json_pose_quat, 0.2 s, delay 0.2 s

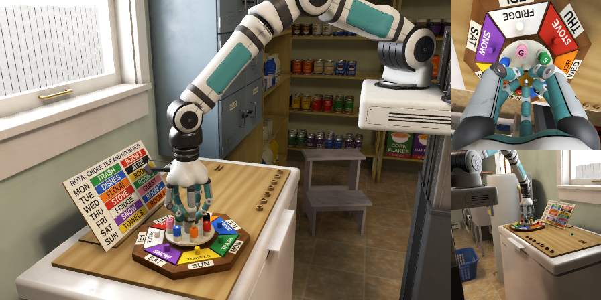R 543 419 98, 0 -1 -100, -64 -77 1, 23, tips 0 -21 146, 19 -6 147, 11 16 146, -11 16 146, -18 -6 147. Base. Camera 162 1226 568, 31 -89 -32, -94 -33 -1
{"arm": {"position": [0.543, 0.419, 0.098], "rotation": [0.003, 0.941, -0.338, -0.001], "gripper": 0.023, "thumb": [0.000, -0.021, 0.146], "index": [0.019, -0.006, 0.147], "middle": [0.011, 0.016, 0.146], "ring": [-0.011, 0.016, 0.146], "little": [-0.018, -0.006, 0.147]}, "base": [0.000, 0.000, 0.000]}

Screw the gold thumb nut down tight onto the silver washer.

{"arm": {"rotation": [0.001, 0.995, -0.100, -0.003], "gripper": 0.027, "thumb": [0.000, -0.022, 0.146], "index": [0.020, -0.007, 0.147], "middle": [0.012, 0.017, 0.147], "ring": [-0.013, 0.018, 0.147], "little": [-0.019, -0.006, 0.146]}}
